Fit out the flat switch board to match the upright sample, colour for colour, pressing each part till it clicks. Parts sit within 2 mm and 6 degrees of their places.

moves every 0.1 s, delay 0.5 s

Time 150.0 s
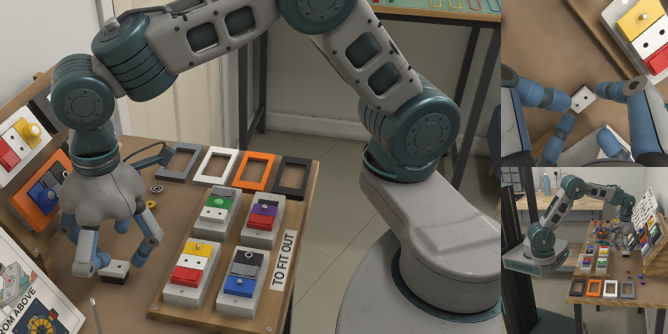C536 R449644384500600500482500402048t500467629i533500658m500534627r468500658e514552403

hold
R500503500
R501506500
R501507500
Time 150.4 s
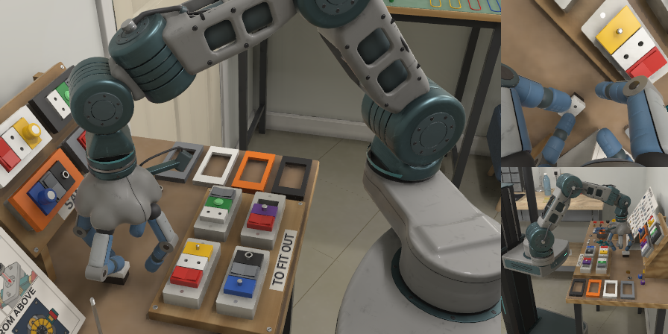C536 R454644383500600500478500402048t500467629i533500658m500534627r468500658e517551403

R501504500
R506503499r499500500
R510502498r498500500
R510497498r499500501
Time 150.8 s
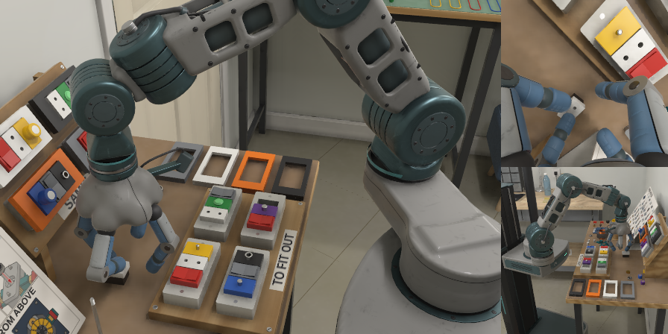C536 R454645383500600500478500402048t500467629i533500658m500534627r468500658e517551403

R503493499r502500500
R491492502500499499500
R482494504500497499500
R480496505500496500500
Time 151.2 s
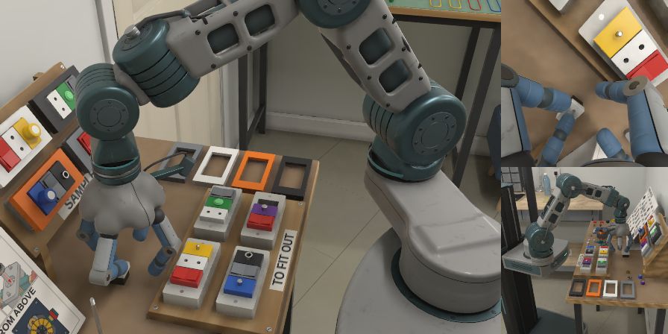C536 R455646383499600500478500403048t500467629i533500658m500534627r466500657e518551403

R482497504500497500500
R490498502500498500500
R496500501
R500500500
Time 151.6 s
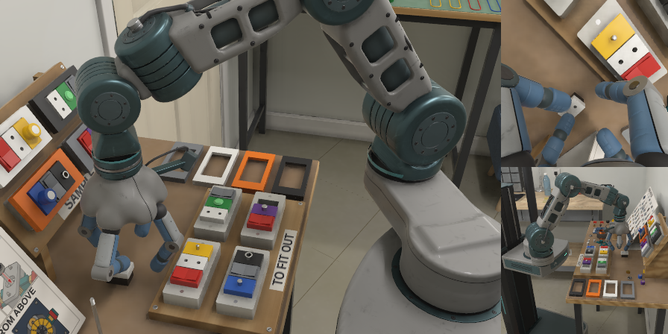C536 R455643383500600500479500402048t500467629i533500658m500534627r467500658e519550403

hold
hold
R500507500
R499513501e497507500
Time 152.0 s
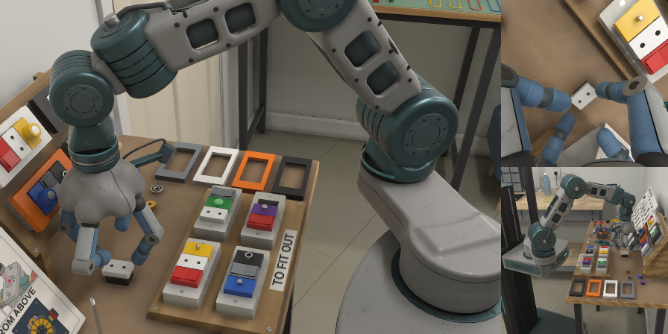C536 R448642384500600500483500401048t500467629i533500658m500534627r467500658e513552403

R499516501e496508500
R500514500e498505500
R501508500e498502500
R500503500e500501500
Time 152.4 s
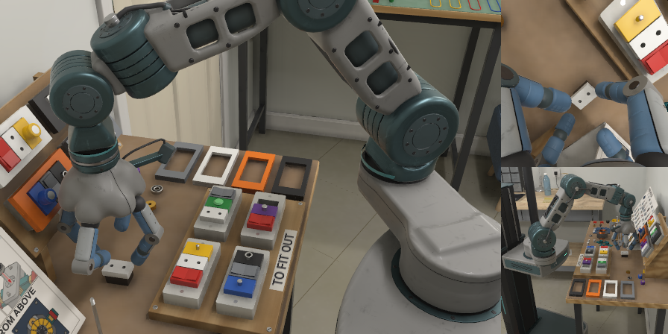C536 R448642384500600500483500401048t500467629i533500658m500534627r467500658e513552403

hold
hold
hold
Ri497500501r503500501
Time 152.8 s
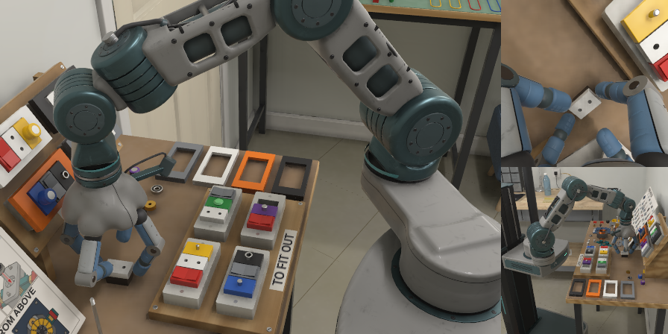C536 R448649385500600500483500401048t500467629i533500658m500534627r467500658e512554403

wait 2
Ri497500500r503500500
Ri496500500r503500500
Rr504500500
Ri496500500r504500500
Ri495500499
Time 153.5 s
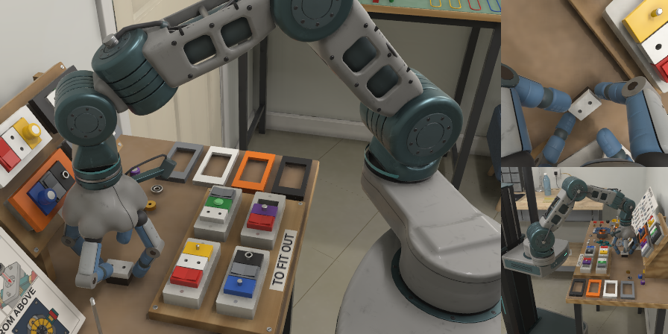C536 R448649385500600500483500401048t500467629i531500658m500534627r469500658e512555403

Ri494500498r505500499
Ri493500498r506500498
Rr507500498
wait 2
R501493500
R503485499
R506478498
R509476498500501500500
R509477499
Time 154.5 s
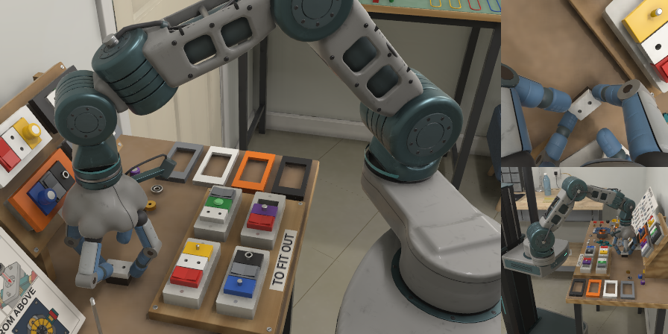C536 R448649385500600500483500401048t500467629i527500659m500534627r473500659e512555403

R511480501
R520480507
R531481514500501500500
R539487522
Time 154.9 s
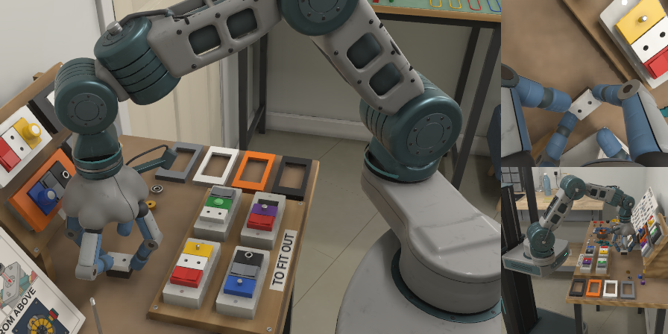C536 R450644384500600500483500401048t500467629i527500659m500534627r473500659e514552403

R543494527500501499500
R544499529500501499500
R544500530500501499500
R543500530500501499500
